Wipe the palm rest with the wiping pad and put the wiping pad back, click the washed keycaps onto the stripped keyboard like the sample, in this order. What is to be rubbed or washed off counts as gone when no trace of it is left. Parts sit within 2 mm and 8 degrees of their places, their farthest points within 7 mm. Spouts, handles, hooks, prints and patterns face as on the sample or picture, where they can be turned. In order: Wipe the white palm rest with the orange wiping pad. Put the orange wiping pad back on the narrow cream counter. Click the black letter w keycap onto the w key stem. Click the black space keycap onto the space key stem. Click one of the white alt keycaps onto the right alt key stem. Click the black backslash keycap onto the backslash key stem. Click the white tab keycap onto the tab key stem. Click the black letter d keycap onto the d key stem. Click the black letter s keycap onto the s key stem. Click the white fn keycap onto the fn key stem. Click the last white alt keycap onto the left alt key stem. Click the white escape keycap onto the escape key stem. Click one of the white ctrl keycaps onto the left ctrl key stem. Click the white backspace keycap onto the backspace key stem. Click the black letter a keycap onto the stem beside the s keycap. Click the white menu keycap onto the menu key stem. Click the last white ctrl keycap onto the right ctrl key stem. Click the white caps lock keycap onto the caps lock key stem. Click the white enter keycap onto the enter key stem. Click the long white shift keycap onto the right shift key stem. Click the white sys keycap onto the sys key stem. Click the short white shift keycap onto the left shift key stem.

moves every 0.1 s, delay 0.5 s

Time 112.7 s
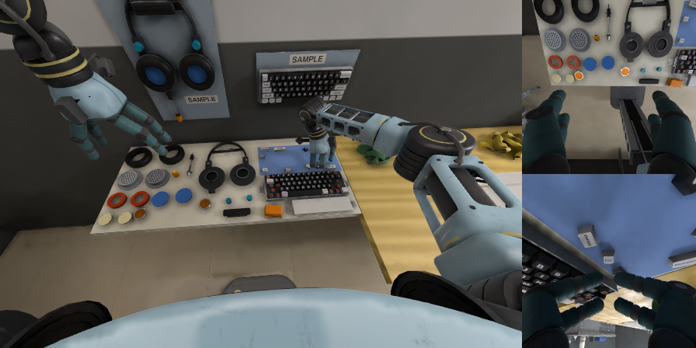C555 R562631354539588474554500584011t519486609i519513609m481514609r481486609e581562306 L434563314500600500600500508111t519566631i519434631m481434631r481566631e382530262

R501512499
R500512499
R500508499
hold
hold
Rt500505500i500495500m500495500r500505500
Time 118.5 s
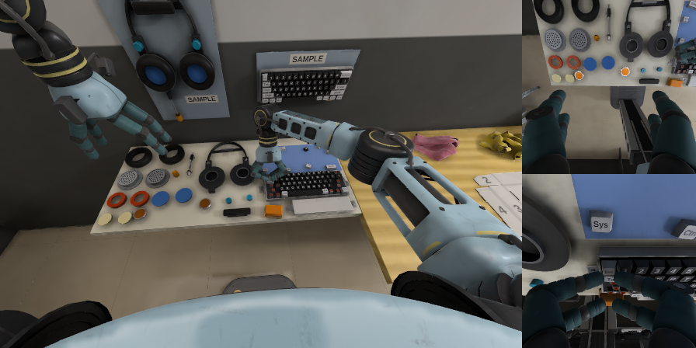C555 R507629335504588453600500509010t519487610i519513610m481511608r481488608e560567309 L434563314500600500600500508111t519566631i519434631m481434631r481566631e382529262

Rt500501500i500498499m500498499r500502499
R501502499t500503498i500496497m500496497r500504497
R501505499i500497498m500497498r500503498
R501508499
R501510498t500502499
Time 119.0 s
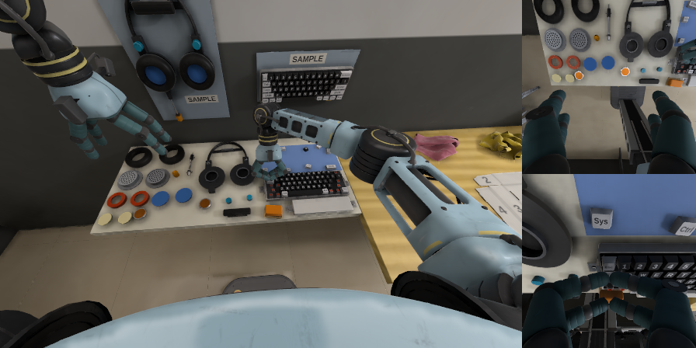C555 R508628335504588453600500509000t519493609i519508609m481508609r481492609e561566309 L434563314500600500600500508111t519566631i519434631m481434631r481566631e382529262

R502512497
R502514497t500502499i500496498m500496497r500504497
R502514498
hold
hold
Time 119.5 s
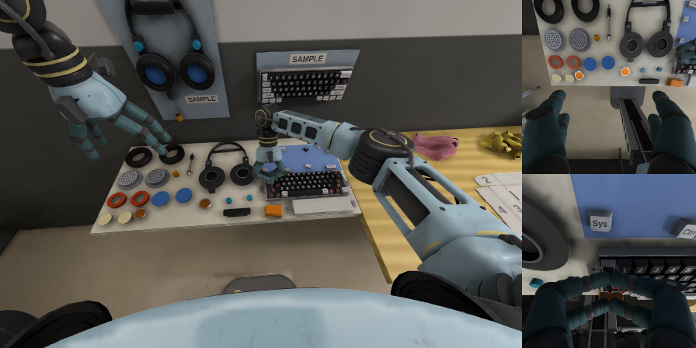C555 R508630335504588453600500508000t519495608i519507608m481506609r481493609e560567309 L434563314500600500600500508111t519566631i519434631m481434631r481566631e382529262

hold
R503507499
R503503499
R502495499498501500500
R501488501498504500500
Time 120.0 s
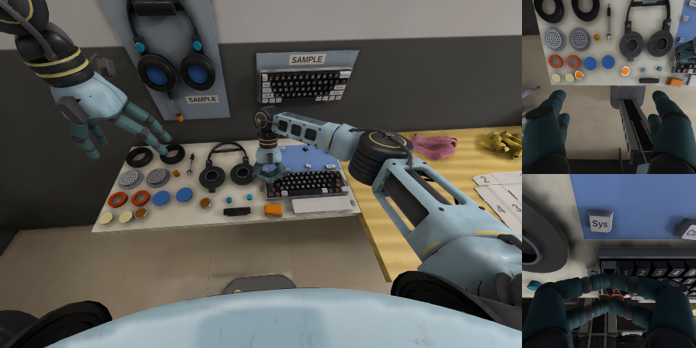C555 R507631336503589455600500509000t519495605i519507605m481506608r481494609e560568310 L434563315500600500600500508111t519566631i519434631m481434631r481566631e382530264

R498486507499513500500t500500502i500498501m500498499r500502499
R494487513500525500500t500496501i500502501m500503500r500497500
R489493523502539500500t500494500i500505500m500506500r500495500
R486497532503550499500t500494500i500506500m500506500r500494500
R485500539504557498500t500495500i500506500m500506500r500494500
